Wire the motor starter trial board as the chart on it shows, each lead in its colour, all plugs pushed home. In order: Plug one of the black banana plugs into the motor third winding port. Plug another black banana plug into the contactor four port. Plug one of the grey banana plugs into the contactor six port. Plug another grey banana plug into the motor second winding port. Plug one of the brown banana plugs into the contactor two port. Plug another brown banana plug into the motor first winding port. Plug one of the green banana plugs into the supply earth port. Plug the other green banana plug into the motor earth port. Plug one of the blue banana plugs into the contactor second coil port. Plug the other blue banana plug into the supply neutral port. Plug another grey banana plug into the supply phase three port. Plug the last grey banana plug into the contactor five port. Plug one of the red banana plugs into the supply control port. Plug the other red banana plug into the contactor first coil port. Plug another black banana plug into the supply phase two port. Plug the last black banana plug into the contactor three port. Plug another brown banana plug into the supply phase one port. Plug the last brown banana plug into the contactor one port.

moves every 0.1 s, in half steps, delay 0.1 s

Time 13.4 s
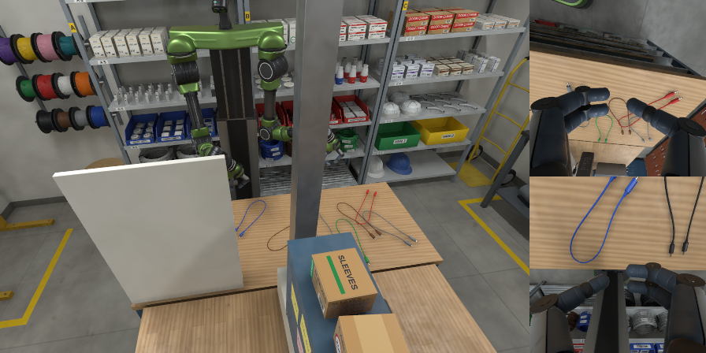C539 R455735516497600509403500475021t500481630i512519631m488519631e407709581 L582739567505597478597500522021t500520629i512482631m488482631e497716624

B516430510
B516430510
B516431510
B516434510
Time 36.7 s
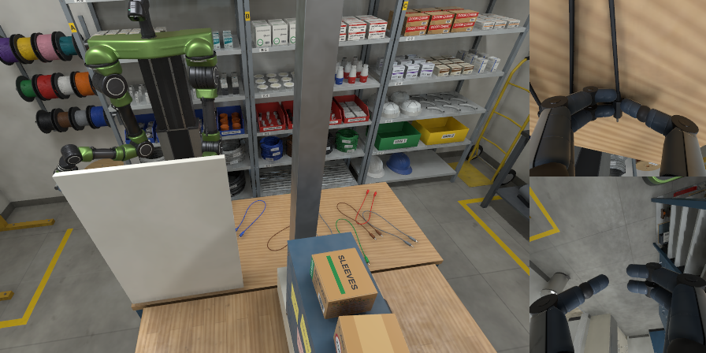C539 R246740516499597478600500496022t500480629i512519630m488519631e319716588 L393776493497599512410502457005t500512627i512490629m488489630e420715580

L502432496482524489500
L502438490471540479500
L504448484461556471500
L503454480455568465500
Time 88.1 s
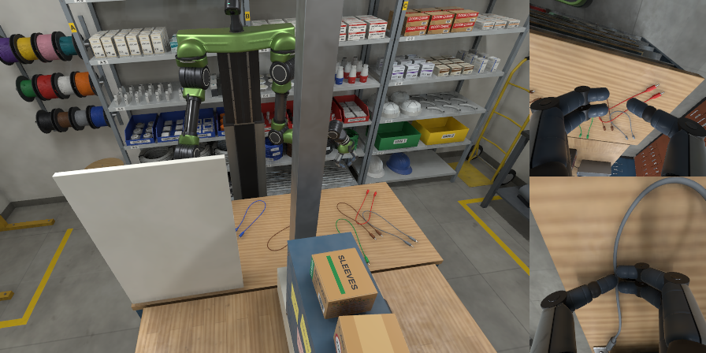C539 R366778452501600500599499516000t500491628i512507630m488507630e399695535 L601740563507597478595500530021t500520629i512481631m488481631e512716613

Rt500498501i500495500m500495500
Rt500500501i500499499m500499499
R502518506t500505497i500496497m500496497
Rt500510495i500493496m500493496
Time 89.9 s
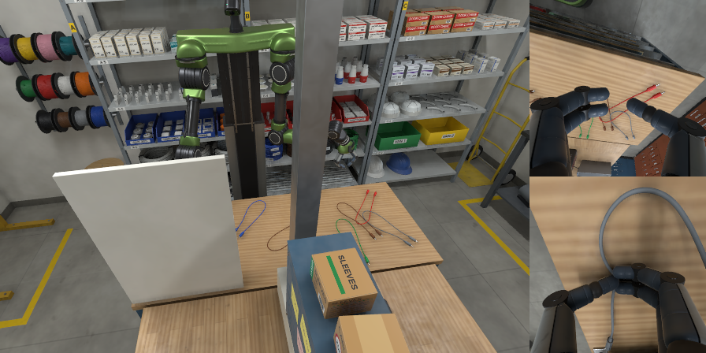C539 R366778454502600500599498516000t500493627i512503629m488503629e399698539 L601740562507597478595500530021t500520629i512481631m488481631e512716613

R487486571
R487494579
R485498583
R483500587
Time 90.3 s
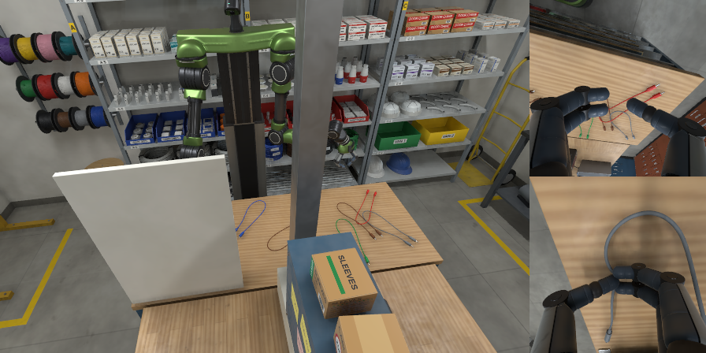C539 R364775465502600500599498515000t500493627i512503629m488503629e400706551 L601740563507597478595500530021t500520629i512481631m488481631e512716613

R483500587
R485502581
R487506573
R490510554
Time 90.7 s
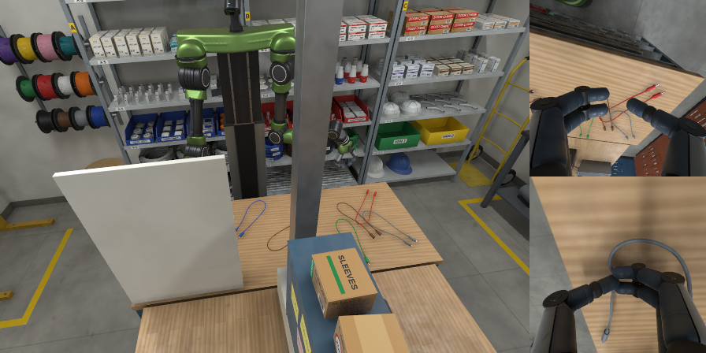C539 R362775478502600500599498515000t500493627i512503629m488503629e402711565 L601740563507597478595500530021t500520629i512481631m488481631e512716613

R493510538
R497508522
hold
hold
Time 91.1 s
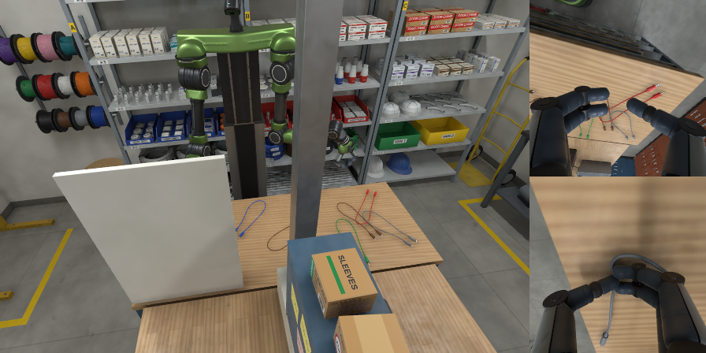C539 R360776487502600500599498515000t500493627i512503629m488503629e403713572 L601740563507597478595500530021t500520629i512481631m488481631e512716613

hold
R510498504500494500500
R522500505500486500500
R540500509500478500500
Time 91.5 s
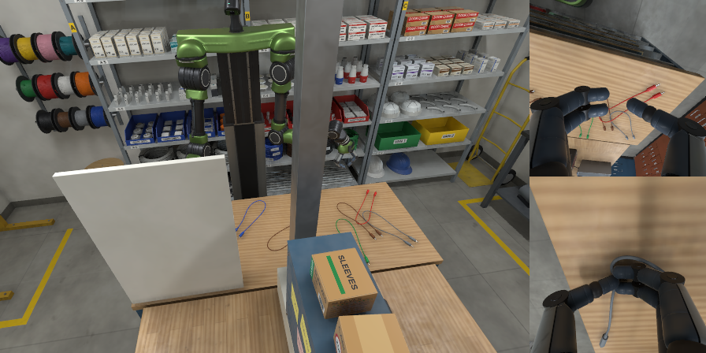C539 R361777487502600500599498516000t500493627i512503629m488503629e403713572 L601740563507597478595500530021t500520629i512481631m488481631e512716613

R552502510500472500500
R552502510500472500500
R542500508500478500500
R526500505500486500500
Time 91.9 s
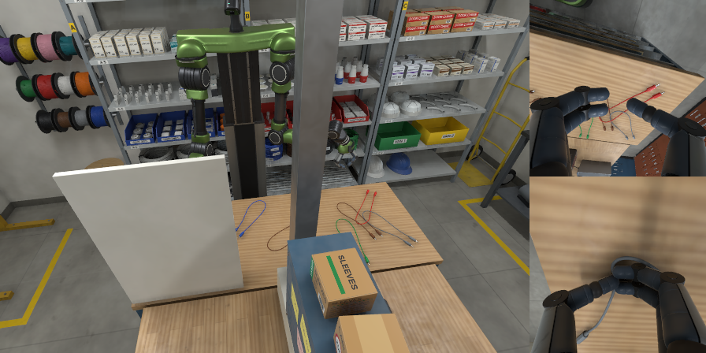C539 R368777488501600501595498530000t500493627i512503629m488503629e406714577 L601740563507597478595500530021t500520629i512481631m488481631e512716613

hold
hold
hold
hold
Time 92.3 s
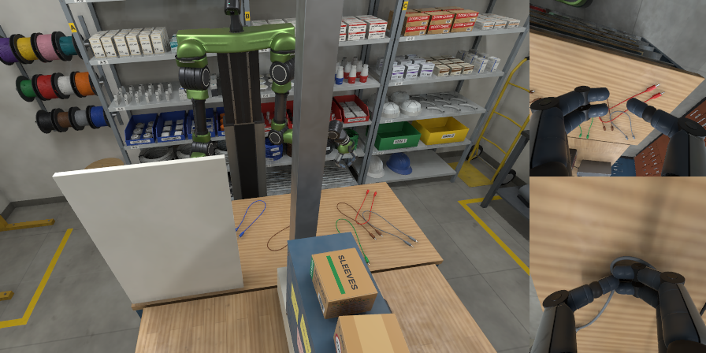C539 R372777489501600501593499536000t500493627i512503629m488503629e406715579 L601740563507597478595500530021t500520629i512481631m488481631e512716613

hold
Rt500508495m500493496
Rt500504498i500498498m500498498
Rt500495501i500508500m500508500
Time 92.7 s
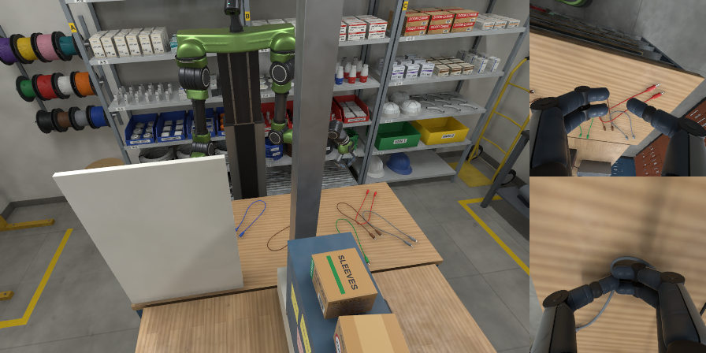C539 R372777489501600501593498536000t500493627i512503629m488503629e406715579 L601740563507597478595500530021t500520629i512481631m488481631e512716613

Rt500488502i500514501m500514501
R500498502t500487502i500515501m500516501
Rt500491502m500510501
hold
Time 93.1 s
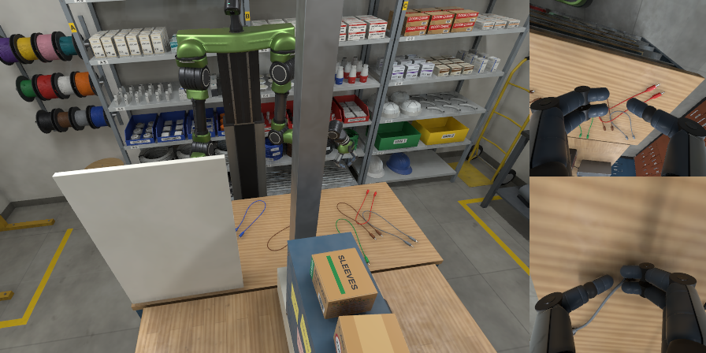C539 R371777489501600501593498536013t500484629i512514630m488514630e406715579 L601740563507597478595500530021t500520629i512481631m488481631e512716613

Ri500501500
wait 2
R500498502
R500496502
hold
R500492502
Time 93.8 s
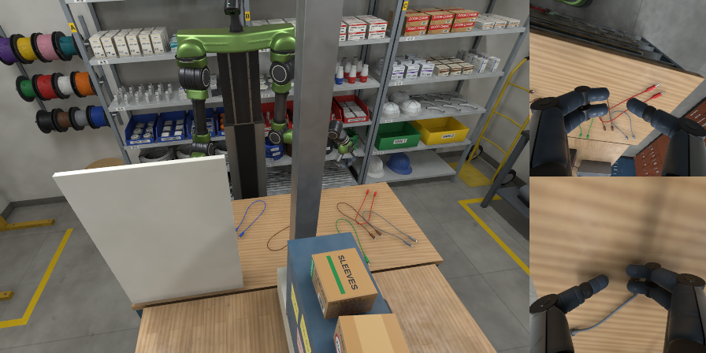C539 R372777489501600501593498536021t500480630i512518630m488518630e406715579 L601740563507597478595500530021t500520629i512481631m488481631e512716613

R498484502
R496466498
R492446490
R483424477
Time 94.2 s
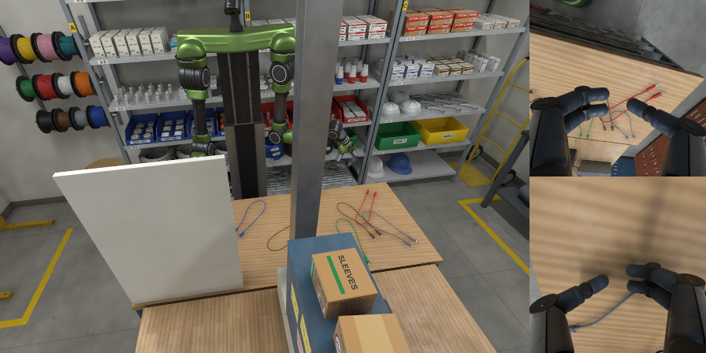C539 R371775489501600501593498536021t500480630i512518630m488518630e406715579 L601740563507597478595500530021t500520629i512481631m488481631e512716613

R475410467
R473414467
R477430473
R485458485
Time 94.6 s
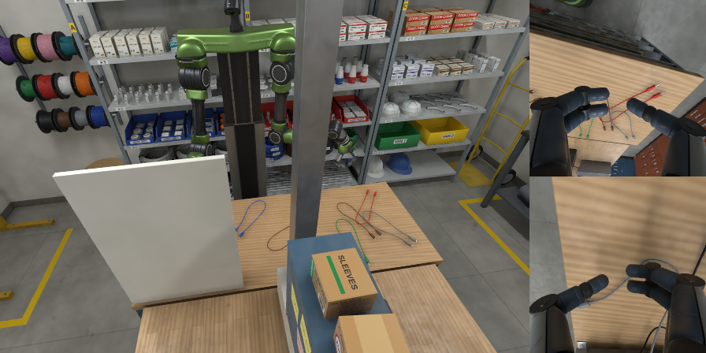C539 R368761484501600501593499536021t500480630i512518630m488518630e405714573 L601740563507597478595500530021t500520629i512481631m488481631e512716613

R494478492
hold
hold
hold
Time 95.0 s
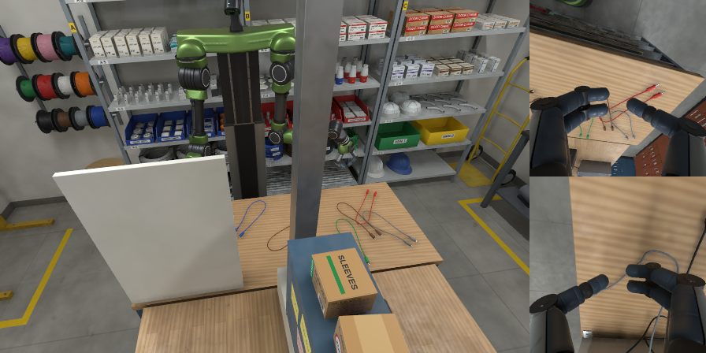C539 R366756482501600501593498536021t500480630i512518630m488518630e404713570 L601740563507597478595500530021t500520629i512481631m488481631e512716613

hold
R493494516498504498500 L486498493500504500500
R483488535496508498500 L465498483500508500500
R468478565492516496500 L435498466500516502500
R455470590488522496500 L410496453502524502500
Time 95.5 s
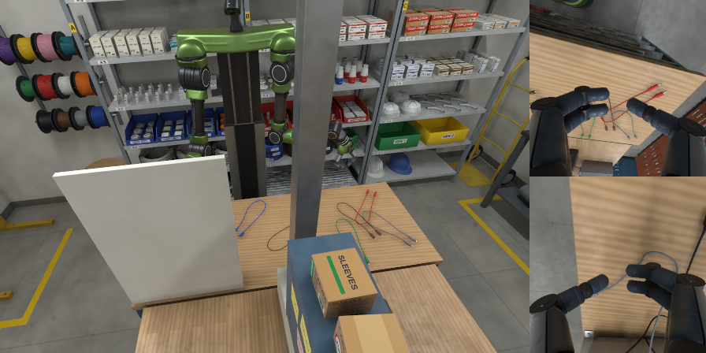C539 R365755484502600500594498534021t500480630i512518630m488518630e404713572 L599740561506597478596500528021t500520629i512481631m488481631e511716614

R446462612486526497500 L390496442502530502500
R440460622484530499500 L380494434502532502500
R439458624484530499500 L373494433502532502500
R441458624484530499500 L371496429502534502500
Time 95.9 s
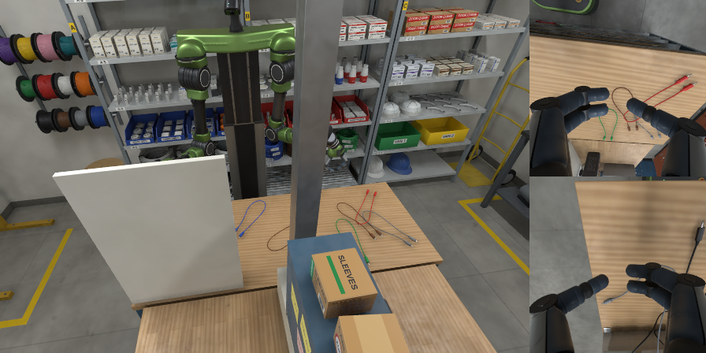C539 R358751497503600493597498523021t500480630i512518630m488518630e406716585 L585740554503598479599500516021t500520629i512481631m488481631e508715621

R442458622484530501500 L373496429502534504500
R446462614486528501500 L373496429502534504500
R457468594488522502500 L371494429502534504500
R468476567492516502500 L371494429502534502500
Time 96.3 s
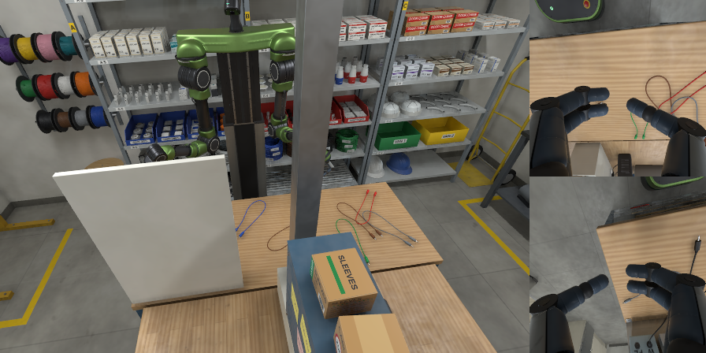C539 R347743520502598481600499503021t500480630i512518630m488518630e412716597 L560739540498598481600501494021t500520629i512481631m488481631e512714626

R483486539 L371494429502534502500
R491494518 L371496429502532502500
L371496427502532502500
L369496427502534502500
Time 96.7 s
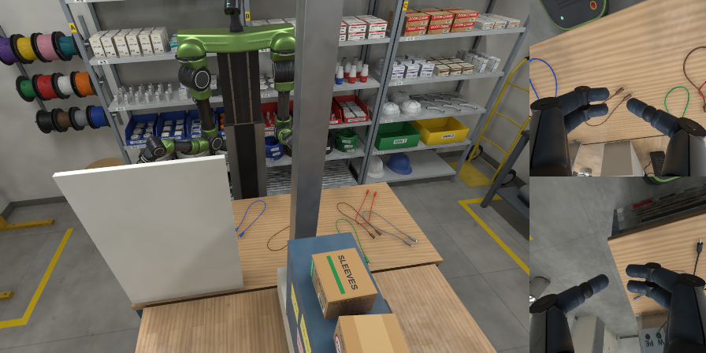C539 R343740529499597477600500496021t500480630i512518630m488518630e416716600 L539738528495598483597501475021t500520629i512481631m488481631e518715622

L369494427502534502500
L369494429502534502500
L371494429502534502500
L371494429502534502500
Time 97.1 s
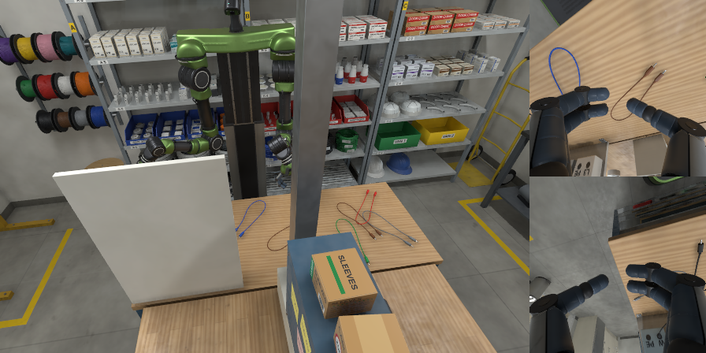C539 R343740529499598478600500496021t500480630i512518630m488518630e416716600 L517738516492599486590501457021t500520629i512481631m488481631e519716609

L371492429502534502500
L369492429502532502500
L371492429500532500500
L371494429500532500500
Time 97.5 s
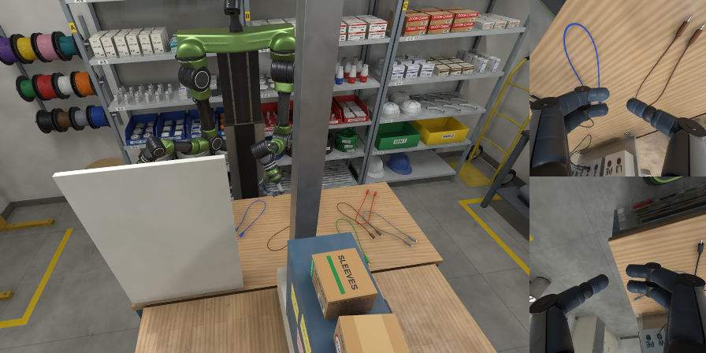C539 R343740529499598478600500496021t500480630i512518630m488518630e416716600 L495737504490599490580502440021t500520629i512481631m488481631e514715595

L371494429500534500500
L373494431502534500500
L377492432500532500500
R502498502 L386492436500530500500
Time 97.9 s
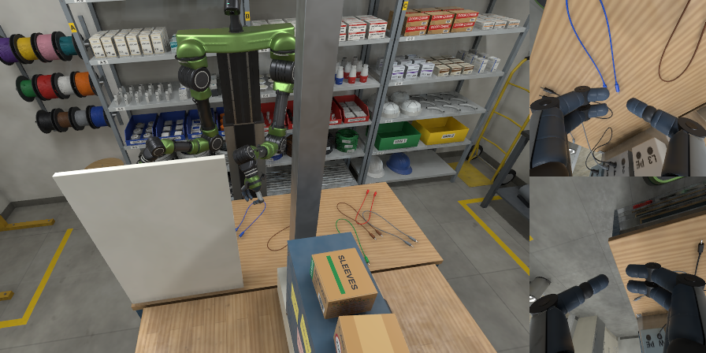C539 R343740529499598478600500496021t500480630i512518630m488518630e416716600 L473736492489599493567502426021t500520629i512481631m488481631e505711580

L408494449500524500500
L433494464500518500500
L463496481
hold
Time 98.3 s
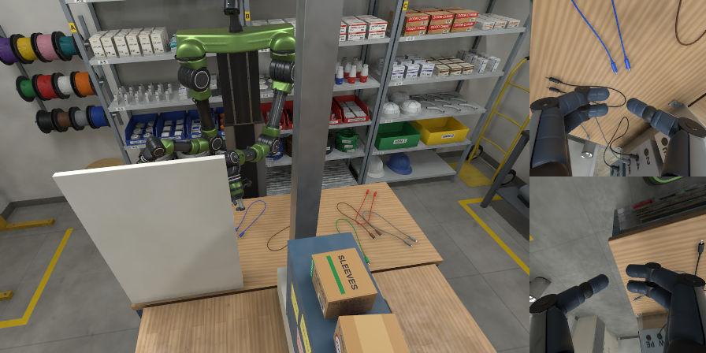C539 R343740528499598478600500496021t500480630i512518630m488518630e416716600 L456735482489599495555502417021t500520629i512481631m488481631e496705570

hold
hold
hold
hold
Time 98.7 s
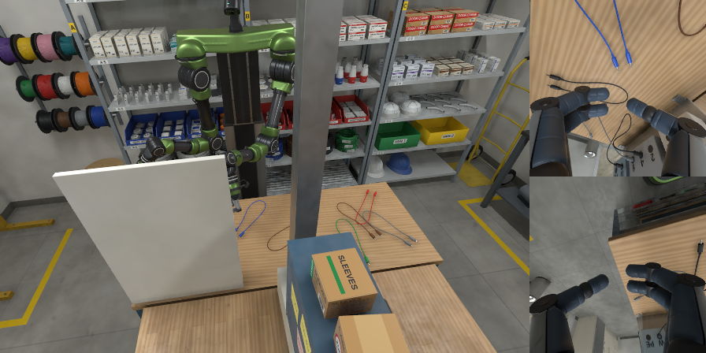C539 R343740529499598478600500496021t500480630i512518630m488518630e416716600 L454735481489599495554502416021t500520629i512481631m488481631e495704569

hold
hold
L506500502
hold
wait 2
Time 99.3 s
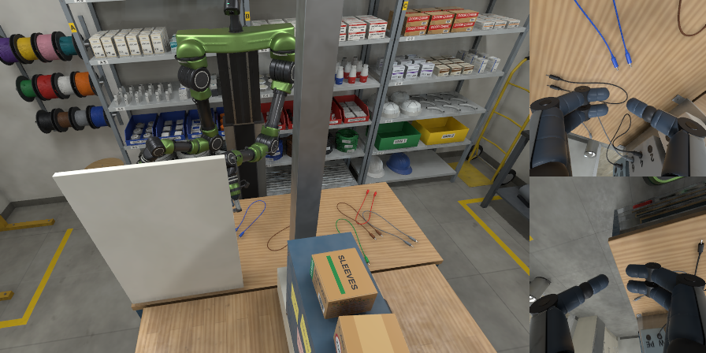C539 R343740529499598478600500496021t500480630i512518630m488518630e416716600 L454735481489599495554502416021t500520629i512481631m488481631e495704569

L502498502
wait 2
B500498500
B500493500
B500485500
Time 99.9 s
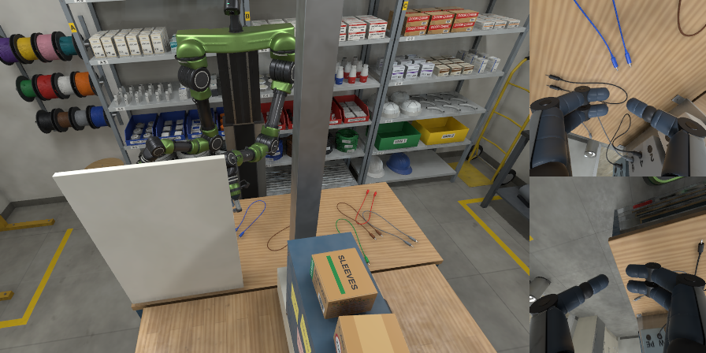C539 R343740529499598478600500496021t500480630i512518630m488518630e415716600 L454735481489599495554502416021t500520629i512481631m488481631e495704569

B500476501
B500468501
B500461500
B500454500
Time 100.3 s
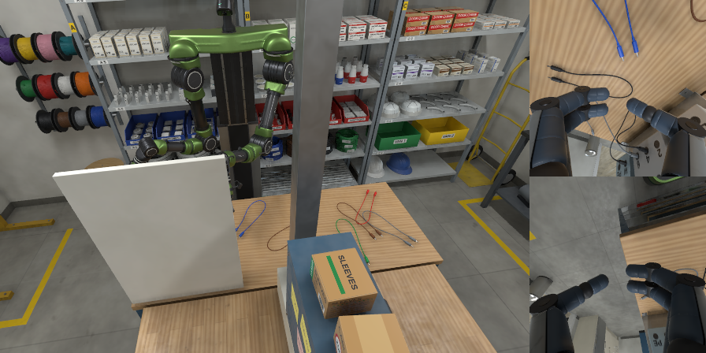C539 R332740527499598478600500497021t500480630i512518630m488518630e406716599 L444735479488599495554502416021t500520629i512481631m488481631e485704568

B500449501
B500445501
B501442501
B501440501
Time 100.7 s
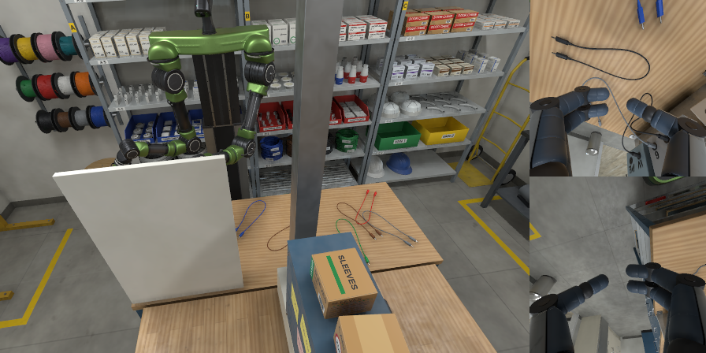C539 R309740524499598478600500497021t500480630i512518630m488518630e385716596 L421735476489599495554502416021t500520629i512481631m488481631e464704565

B500439501
B500439501
B500440501
B500442501
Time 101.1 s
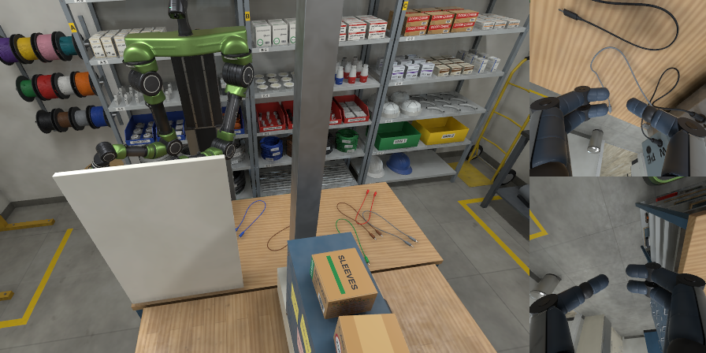C539 R286740520499598478600500497021t500480630i512518630m488518630e359716592 L398735473489599495555502416021t500520629i512481631m488481631e438704561

B500445501
B501450501
B501456501
B500462501
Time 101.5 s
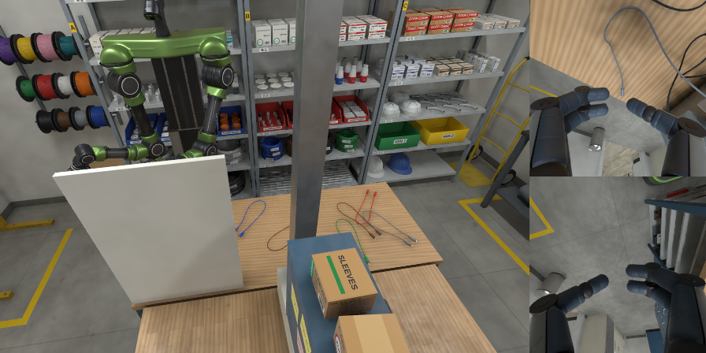C539 R260740516500598478600500497021t500480630i512518630m488518630e335716588 L372735469489599495555502416021t500520629i512481631m488481631e415704558

B500469500
B500477500
B500485500
B500493500
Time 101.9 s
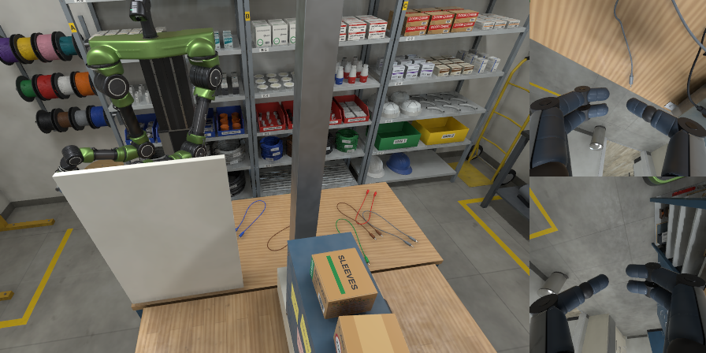C539 R248740514500598478600500498021t500480630i512518630m488518630e322716586 L360735467489599495555502416021t500520629i512481631m488481631e401704556

hold
hold
L502514494500498500500
L498534482500494500500
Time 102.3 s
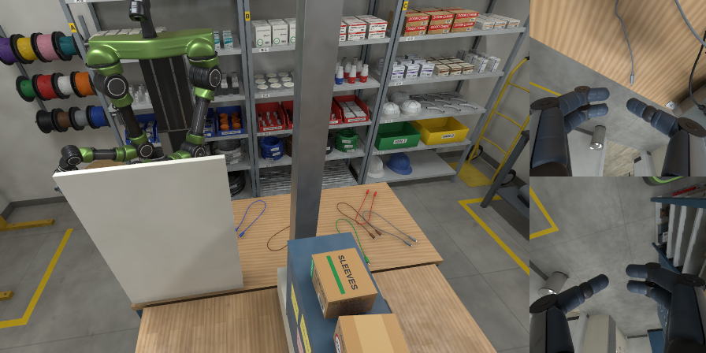C539 R248740514499598478600500498021t500480630i512518630m488518630e320716586 L360735467489599495555502417021t500520629i512481631m488481631e400704556

L493564466500492498500
L495586452498488500500
L497600444498488500500
L501600446498488500500
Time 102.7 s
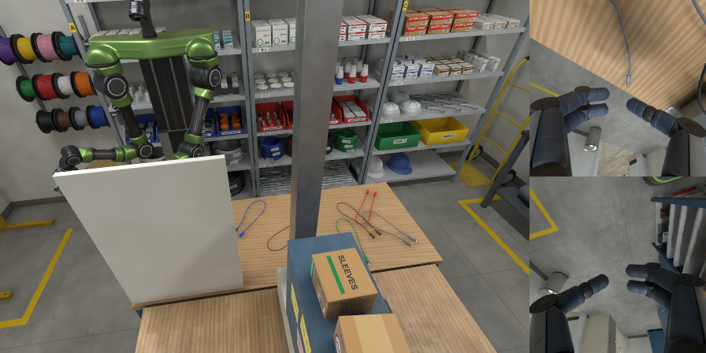C539 R247740514500598478600500497021t500480630i512518630m488518630e320716586 L359747461490599495559502419021t500520629i512481631m488481631e398702553

L501580456498490502500
L501556470
L502530484498496502500
hold
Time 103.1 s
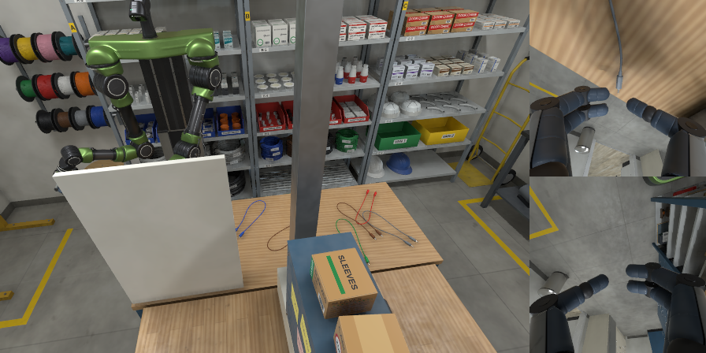C539 R248740513499598478600500498021t500480630i512518630m488518630e320716586 L359760453489599494563502423021t500520629i512481631m488481631e396698546

hold
hold
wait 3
L500498502
hold
